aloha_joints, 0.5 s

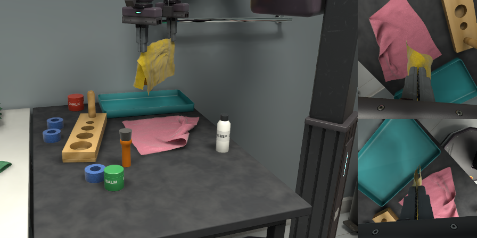R joints 94 14 -97 86 -84 4 59, 481 -13 277, 0 0 -100, -97 -24 0, 2. L joints 106 52 -112 116 -77 5 77, 424 216 277, 0 0 -100, 97 24 0, 1. Torso joints 875. Base. Camera -348 1125 487, 53 -77 -35, -82 -58 2
[1.853, 0.901, -1.960, 2.026, -1.343, 0.081, 1.341, 0.01, 1.634, 0.242, -1.697, 1.509, -1.461, 0.065, 1.028, 0.02, 0.875, 0.000, 0.000, 0.000]

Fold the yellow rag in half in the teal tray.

[1.853, 0.723, -2.049, 1.763, -1.169, 0.074, 0.799, 0.03, 1.778, 0.285, -1.908, 1.751, -1.277, 0.031, 1.671, 0.04, 0.875, 0.000, 0.000, 0.000]
